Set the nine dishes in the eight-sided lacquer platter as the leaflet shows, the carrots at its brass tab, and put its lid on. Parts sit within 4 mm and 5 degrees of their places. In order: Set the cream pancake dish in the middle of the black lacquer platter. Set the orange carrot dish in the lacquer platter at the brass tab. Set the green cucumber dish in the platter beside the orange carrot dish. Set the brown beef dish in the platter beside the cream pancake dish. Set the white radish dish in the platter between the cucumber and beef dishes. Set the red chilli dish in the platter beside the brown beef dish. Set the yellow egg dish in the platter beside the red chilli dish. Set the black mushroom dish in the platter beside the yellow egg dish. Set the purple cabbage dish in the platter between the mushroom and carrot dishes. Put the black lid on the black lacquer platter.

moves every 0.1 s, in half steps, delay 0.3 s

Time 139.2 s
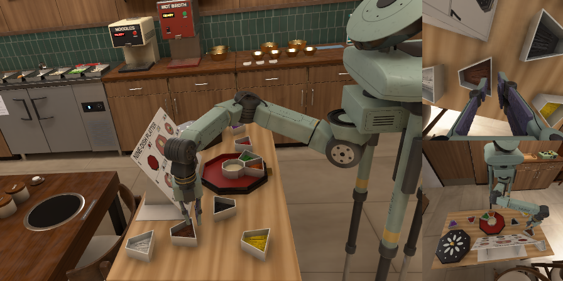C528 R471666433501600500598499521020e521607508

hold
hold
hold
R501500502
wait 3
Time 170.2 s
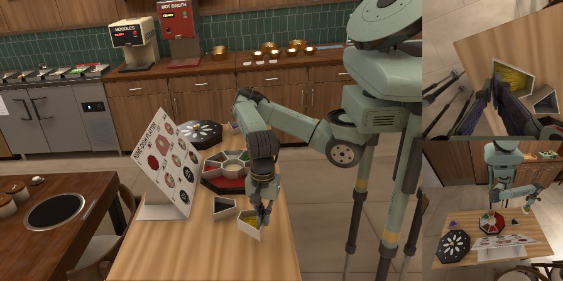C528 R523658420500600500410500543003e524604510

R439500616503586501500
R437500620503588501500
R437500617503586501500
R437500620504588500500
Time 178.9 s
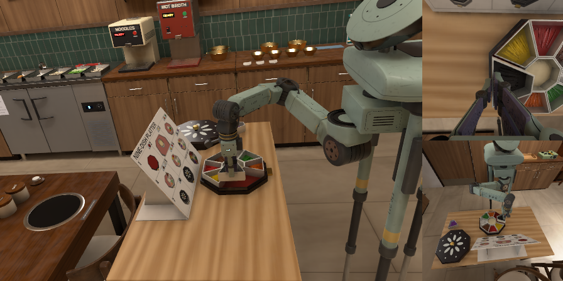C528 R504661486500600502507498600003e565611550

R500522504
R500520504
R500518504
R500518504
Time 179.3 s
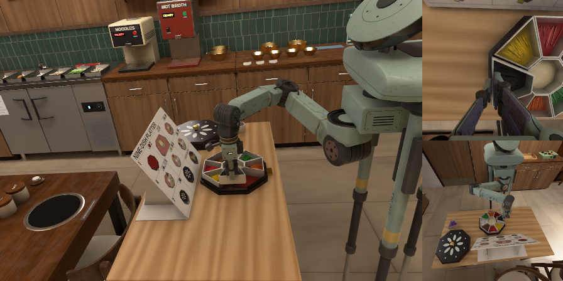C528 R504666486500600502506498600003e566614551

R501520502
R501522502
R500520500
R500514500
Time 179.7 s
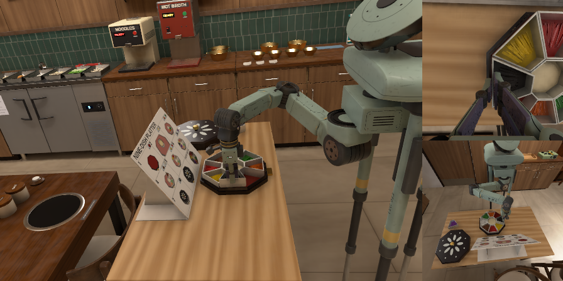C528 R505670487500600502506498600003e566616552

R500508500
hold
hold
R500502500502500499510
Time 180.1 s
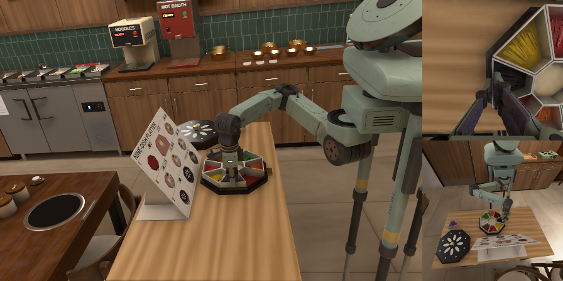C528 R505673487500600502506498600003e566617552

R500500500502500499508
hold
hold
hold
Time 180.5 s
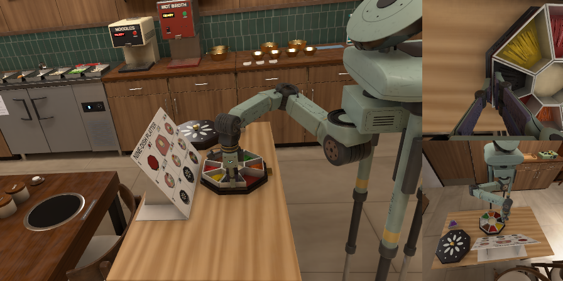C528 R505673487500600503506497600012e566617552

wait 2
R500490500
R500478500
R500458504500502500500
R499444514498506501500
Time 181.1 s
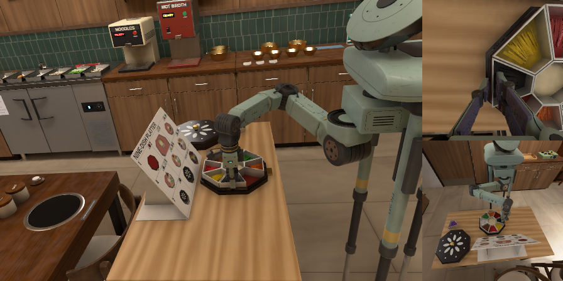C528 R505672487500600503506497600014e566617552

R500454538498518501500
R500474568500532500506
R500490598500548500500
R498498616500558500500
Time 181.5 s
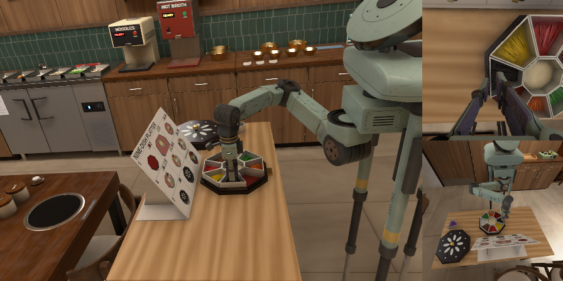C528 R504664489500600502509498600014e567613551

R500500629500564500500e566510517
R499502632501566502500e561508513
R500502633501566502500
R499500634501566502500
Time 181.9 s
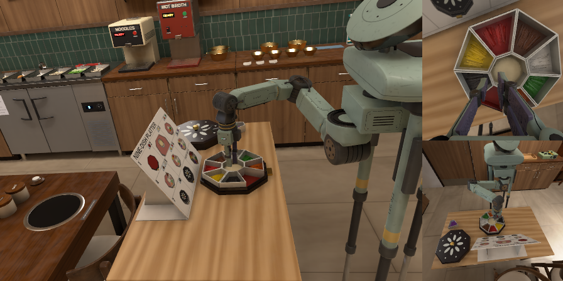C528 R504662511501600502545498589020e579612555

R499500634500566500500
R498500625500562500500
R500500606501552502500
R499500584501540502500
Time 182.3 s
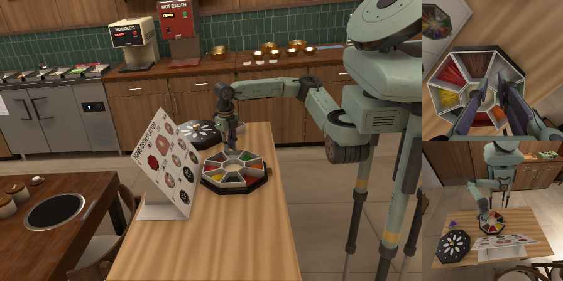C528 R504662543501600500585499553020e592613557

R499500553501526502500
R498500526503514501500
hold
hold
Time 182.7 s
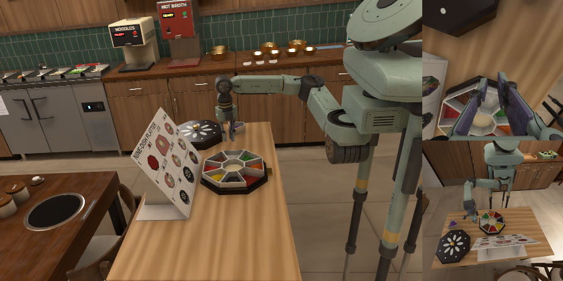C528 R504662561500600499597500526020e593613557

hold
R500500500 B499498500
B500494500
B500488500
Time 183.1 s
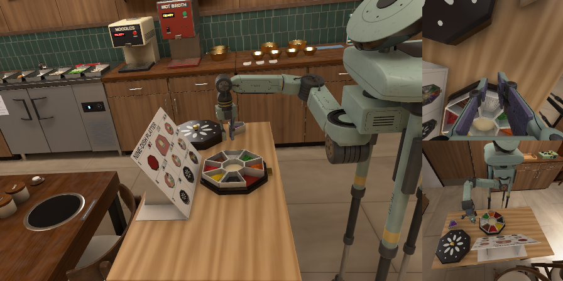C528 R504662562500600500598500522020e593612557

B500481500
B500475500
B500469500
B500465500
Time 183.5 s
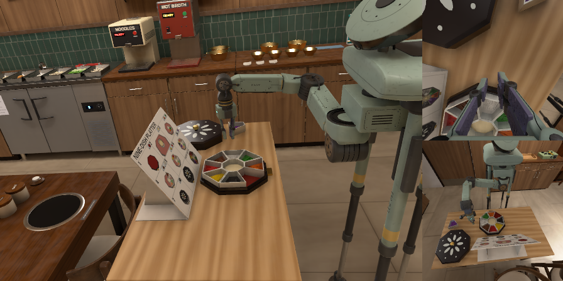C528 R504662566500600500598500522020e594612559

B500462500
B500460500
B500458500
B501458500
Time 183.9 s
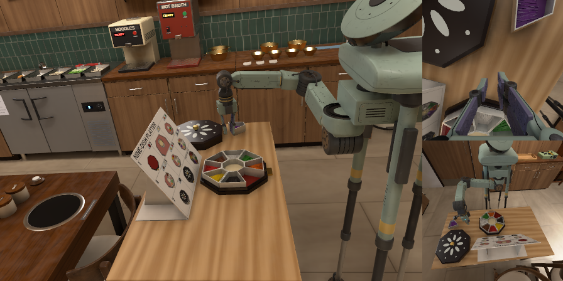C528 R506662581500600500598500522020e595612576

B501459500
B500461500
B500463500
B500467500
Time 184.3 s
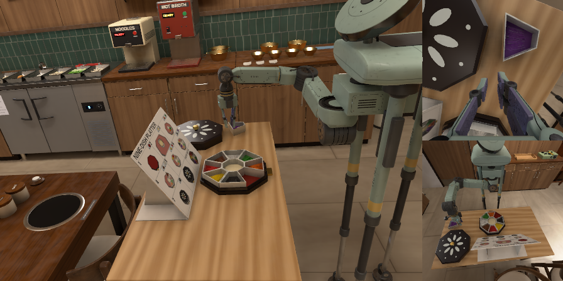C528 R507662599500600500598500522020e596612593

B500472500
B500478500
B500484500
B500490500
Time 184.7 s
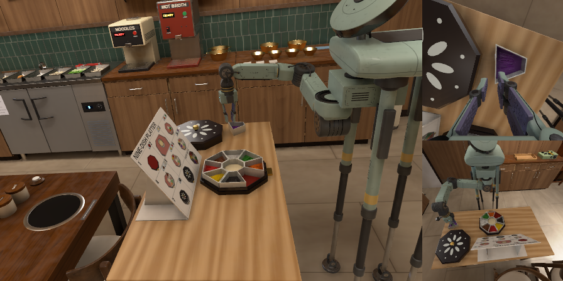C528 R508662612500600500598500522020e597612605

hold
hold
hold
hold
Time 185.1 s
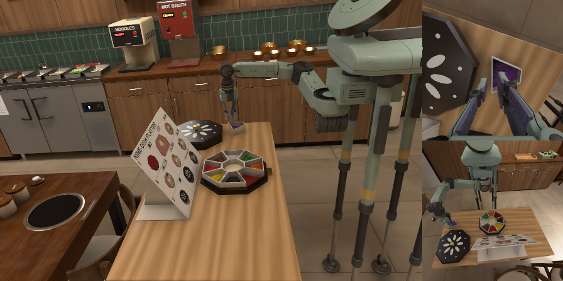C528 R508662618500600500598500522020e598612612

hold
R499508498
R498516496
R498530496
R499540498
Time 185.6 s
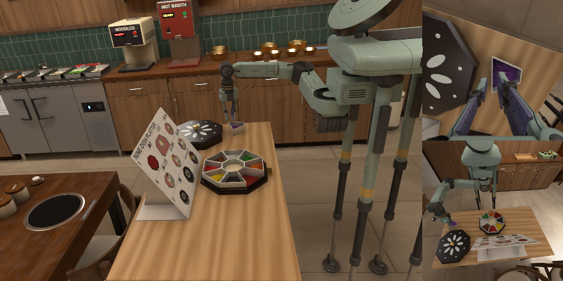C528 R508662618500600500598500522020e598612612

R500546500
R500544500
R500534500
R500522500500500500480
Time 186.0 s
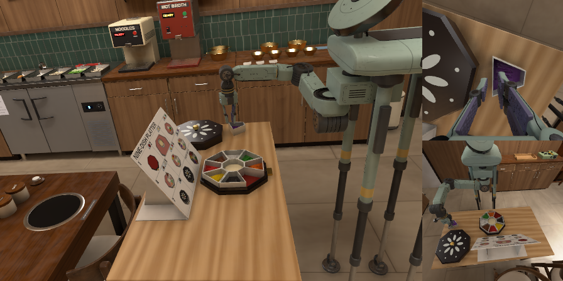C528 R508669617500600500598500522020e598616613

R500510500
R500504500
hold
hold
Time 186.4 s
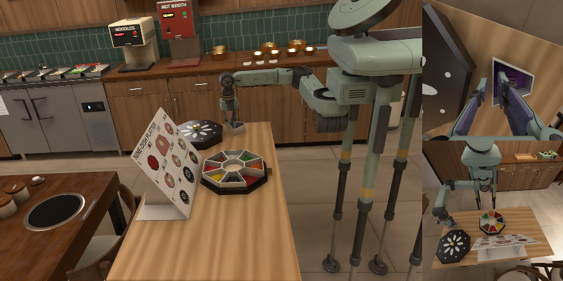C528 R508675617500600500598500522015e598618613

hold
R500498500
R500492500
R500478500
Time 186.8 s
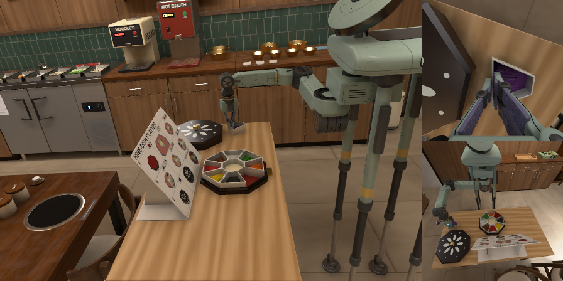C528 R508675617500600500598500522003e598619614

R500450500
R501428497
R501424486500494500500
R505438470500486500500
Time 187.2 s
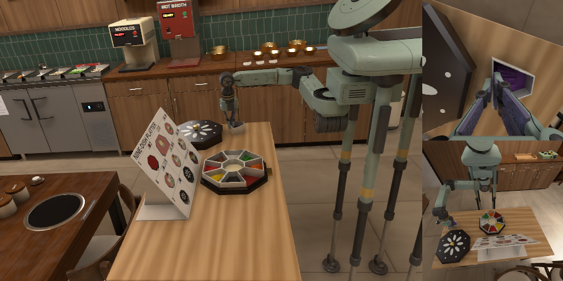C528 R508672617500600500598500522003e598616613

R508462439499470498500
R515484408499456498500
R517498387500446500500
R519500373500438500500e496508502
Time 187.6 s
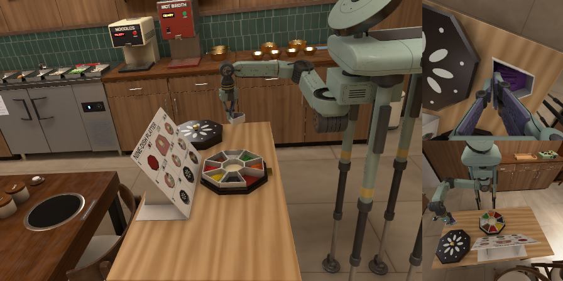C528 R509659614499600501596500527003e598611612

R519500365499436498500
R522500366499436498500
R521500364499434498500
R520500367499436498500
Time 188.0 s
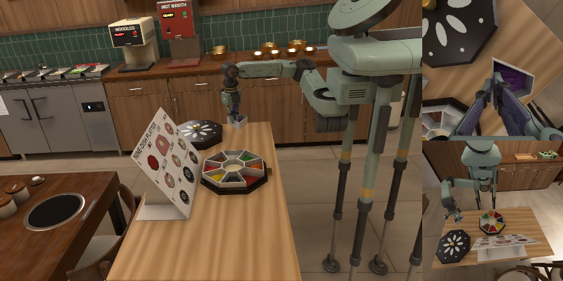C528 R513657588499600501576500565003e598610612

R519500365499436498500
R519500365499436498500
R519500365500434500500
R520500363500434500500e400498469
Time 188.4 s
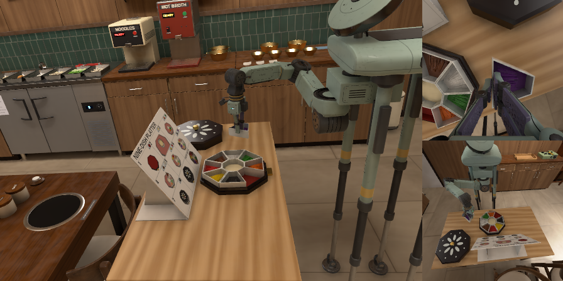C528 R517657560499600502538499592003e589609610

R519500361499434498500
R519500365499436498500
R519502365499436498500
R519506370500438500500
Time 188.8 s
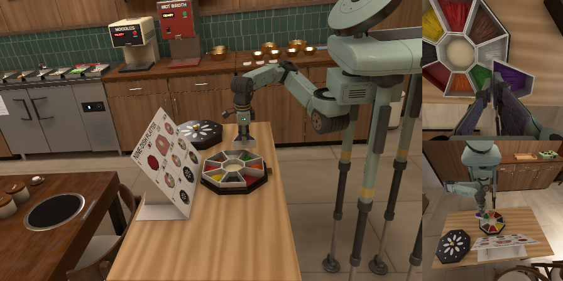C528 R522657531498600502491497600003e569608604

R517512387500446500500
R512516412500458500500
R507512444499474498500
R503508471499488498500
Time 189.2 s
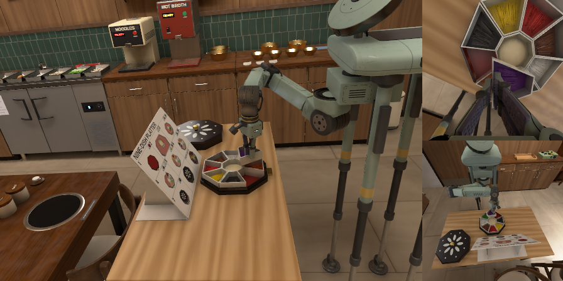C528 R526658504498600503448497585003e546605588

R499502489498496501500
R499500498
hold
hold
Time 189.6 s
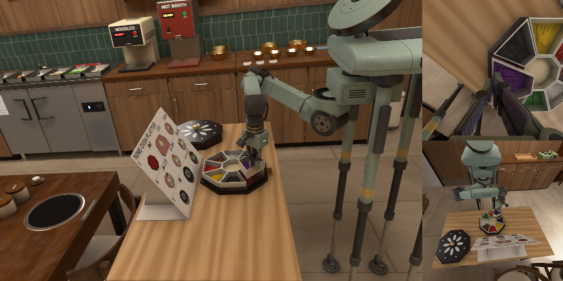C528 R528661494499600502434497576003e540605582

hold
hold
hold
R499500498
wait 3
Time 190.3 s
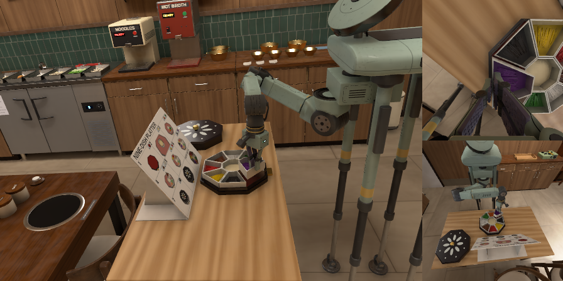C528 R527661494498600502434497575003e540605582

R500508500
R500520500
R498524501
R496522502
R497520504
